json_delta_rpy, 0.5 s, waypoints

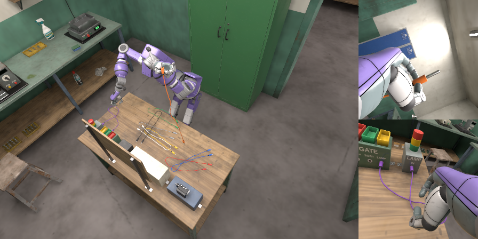R 421 -351 943, 10 22 -97, 91 -42 0, 13, tips 17 27 106, 17 67 108, 7 44 75, -10 40 66. L 479 354 1711, 81 47 34, 50 -87 0, 1, tips 18 -35 105, 19 -57 107, 6 -45 63, -11 -43 55. Base. Camera 1027 937 2427, -43 -40 -81, -60 80 -8

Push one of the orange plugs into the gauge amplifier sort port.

{"right": {"thumb": {"thumb_x": 0.1, "thumb_y": 0.0, "thumb_z": 0.0}, "index": {"index_x": -0.4, "index_y": -0.2, "index_z": -0.4}, "middle": {"middle_x": 0.0, "middle_y": 0.0, "middle_z": 0.1}, "ring": {"ring_x": 0.0, "ring_y": 0.1, "ring_z": 0.1}}, "left": {"position": {"x": 0.0, "y": 0.0, "z": 0.1}, "grip": 0.00, "thumb": {"thumb_x": 1.9, "thumb_y": -16.9, "thumb_z": -9.0}, "index": {"index_x": 4.6, "index_y": 17.8, "index_z": -12.6}, "middle": {"middle_x": 0.0, "middle_y": -0.1, "middle_z": 0.1}, "ring": {"ring_x": 0.0, "ring_y": 0.0, "ring_z": -0.1}}, "base": {"forward": 0.2, "left": -0.1, "turn_left": 0.0}}
